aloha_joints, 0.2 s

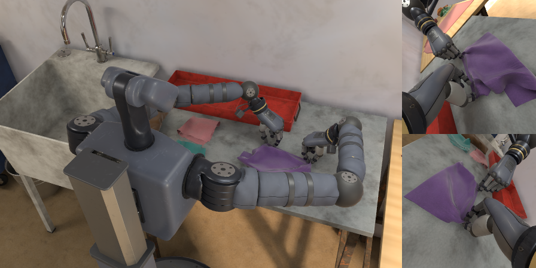R joints 73 62 -82 75 120 -72 -79, 535 -349 16, 0 0 -100, 10 100 0, 0, tips 17 41 123, 21 54 125, 7 45 63, -10 43 56, -22 42 51. L joints 77 -7 -84 49 102 -60 -47, 550 -187 25, 0 -1 -100, 10 100 -1, 11, tips 15 -28 124, 15 -65 125, 7 -44 74, -10 -40 66, -21 -39 59. Torso joints 606. Base. Camera -539 -555 1141, 62 38 -68, 48 -88 -6
[1.347, -0.127, -1.462, 0.859, 1.781, -1.043, -0.823, 0.11, 0.015, -0.028, 0.124, 0.015, -0.065, 0.125, 0.007, -0.044, 0.074, -0.010, -0.040, 0.066, -0.021, -0.039, 0.059, 1.276, 1.074, -1.426, 1.314, 2.101, -1.255, -1.384, 0.00, 0.017, 0.041, 0.123, 0.021, 0.054, 0.125, 0.007, 0.045, 0.063, -0.010, 0.043, 0.056, -0.022, 0.042, 0.051, 0.606, 0.000, 0.000, 0.000]

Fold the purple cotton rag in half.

[1.349, -0.105, -1.470, 0.908, 1.770, -1.043, -0.795, 0.07, 0.016, -0.033, 0.123, 0.016, -0.060, 0.124, 0.007, -0.044, 0.072, -0.010, -0.040, 0.064, -0.021, -0.039, 0.058, 1.276, 1.074, -1.426, 1.313, 2.101, -1.254, -1.385, 0.00, 0.017, 0.056, 0.117, 0.019, 0.039, 0.117, 0.007, 0.045, 0.063, -0.011, 0.042, 0.056, -0.022, 0.042, 0.051, 0.606, 0.000, 0.000, 0.000]
